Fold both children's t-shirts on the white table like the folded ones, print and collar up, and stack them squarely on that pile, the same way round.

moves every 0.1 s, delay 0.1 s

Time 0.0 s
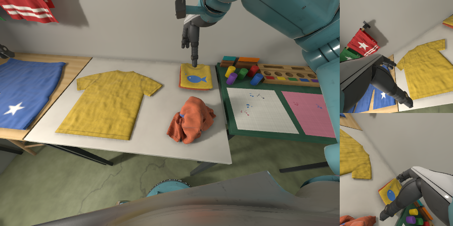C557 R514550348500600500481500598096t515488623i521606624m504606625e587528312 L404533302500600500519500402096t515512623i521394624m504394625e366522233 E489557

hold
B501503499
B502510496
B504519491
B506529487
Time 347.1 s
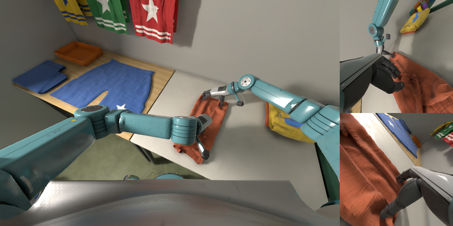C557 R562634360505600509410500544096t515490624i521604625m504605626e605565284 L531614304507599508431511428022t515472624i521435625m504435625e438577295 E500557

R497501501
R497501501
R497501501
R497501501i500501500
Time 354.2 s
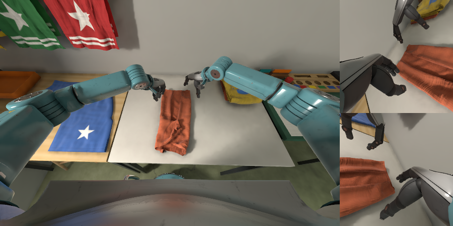C557 R528615367500600500444500583096t515489624i521604625m504605626e592560296 L482614354500600500456500410040t515481624i521426625m504426625e408563296 E500557

R487500503500497500500 L488500498500497500500 B500502485
R487500502 L489500498499497500500 B500502487
R489500502500498500500 L491500499499497500500 B500502489
R491500501500498500500 L492500499500498500500 B500501490
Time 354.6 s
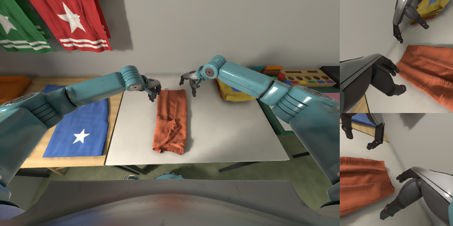C557 R522615368500600500441500580096t515489624i521604625m504605626e587561298 L477614353500600500460500408040t515481624i521426625m504426625e404563294 E500557

R493500501500498500500 L493500499 B500501491
R494500501 L495500499500499500500 B500501493
R496500501501499500500 L496500499 B500501495
R497500501 L497501499500499500500
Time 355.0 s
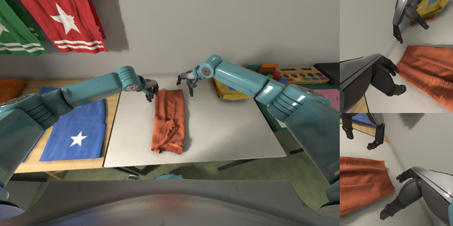C557 R518615369500600500438500579096t515489624i521604625m504605626e584561299 L474614353500600500462500408040t515481624i521426625m504426625e402563293 E500557

R499500500
L500500500
hold
hold
R500500501500501500500t500507501i500495501m500496500 L501500504t500497500i500503500m500503500
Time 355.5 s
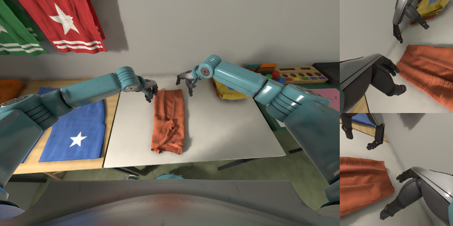C557 R517615369500600501438500579096t515489624i521604625m504605626e584561299 L473614353500600500463500407040t515481624i521426625m504426625e401563292 E500557

R499500502t500513501i500490501m500490500 L503500509t501492499m500502500
R498501503500502500500t500513500i500488500m500489499 L504501512t500498500i500500501
R498501504500502500500t500511500i501490500m500489500 L505501513t500495500i500502500m500501500
R498501504500502500500t500510500i501490500m500488500 L505501514t501487497i500509498m500505499
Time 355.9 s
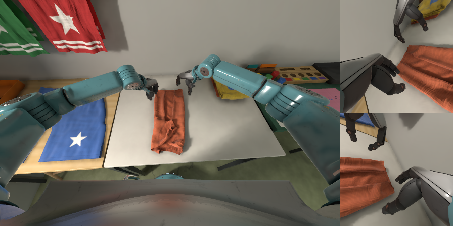C557 R517615370500600501439500580079t516501625i521594626m504596625e583561299 L474615356500600499463499407033t515476624i521428625m504428625e403563293 E500557

R498501505500503500500t500513500i500489500m500488500 L505502515t500498500i500503500m500501500
R498503505500503500500t500512500i500490500m500488500 L505503516t500505501i500498501
R498503505500503500500t500511500i500490500m500488500 L505504515m500498501
R498504504500503500500t500499500i500499500m500499500 L504504515
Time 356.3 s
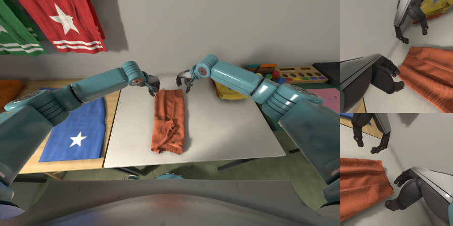C557 R516616372500600500443500582053t515514625i521581626m504582625e580561300 L476615362500600499463499407027t515472624i521431625m504430625e409563296 E500557

R498505505500503500500t500507499i500494499m500498499 L505505514501499500500t500502500
R497505505500503500500t499500500i500496500m500498500 L505506514
R497505505500503500500t500504500i500494500m500495500 L505507513
R497506505500504500500t500502500 L504507512
